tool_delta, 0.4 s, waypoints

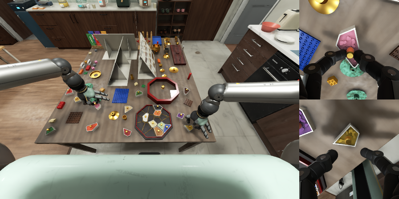R 285 640 236, 2 100 -2, 75 -3 -67, 36, tips 0 -28 145, 23 102 129, 0 26 147, -23 103 129. L -387 595 377, 2 100 2, -88 3 -48, 8, tips 0 16 144, 23 -91 138, 0 -11 146, -23 -91 138. Base. Head 0 56. Camera 729, 0 83 56, 100 0 0

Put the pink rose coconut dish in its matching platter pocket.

R503499514499501498501t500500500i500500500m500500500r500499500 L552408498499503576492t500490496i500511506m500516493r500511506 E501499
